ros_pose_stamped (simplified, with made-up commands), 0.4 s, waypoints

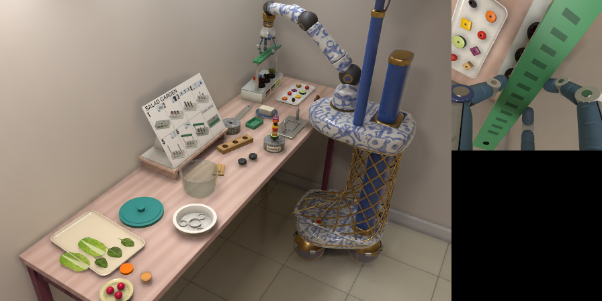R 610 -138 1117, 3 0 -100, 99 10 3, 53, tips 0 -38 147, 27 19 146, -28 19 146. Base. Camera -567 2096 2074, 46 -70 -55, -84 -55 0
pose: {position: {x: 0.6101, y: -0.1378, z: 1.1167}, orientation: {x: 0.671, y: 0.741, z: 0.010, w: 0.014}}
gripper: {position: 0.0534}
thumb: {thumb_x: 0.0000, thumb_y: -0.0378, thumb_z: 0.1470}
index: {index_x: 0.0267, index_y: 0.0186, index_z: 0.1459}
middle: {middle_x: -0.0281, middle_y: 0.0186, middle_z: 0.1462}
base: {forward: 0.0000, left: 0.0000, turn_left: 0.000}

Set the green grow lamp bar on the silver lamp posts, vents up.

pose: {position: {x: 0.6101, y: -0.1361, z: 1.0979}, orientation: {x: 0.674, y: 0.738, z: 0.010, w: 0.018}}
gripper: {position: 0.0378}
thumb: {thumb_x: 0.0000, thumb_y: -0.0326, thumb_z: 0.1461}
index: {index_x: 0.0277, index_y: 0.0160, index_z: 0.1460}
middle: {middle_x: -0.0271, middle_y: 0.0156, middle_z: 0.1460}
base: {forward: 0.0002, left: -0.0004, turn_left: 0.000}
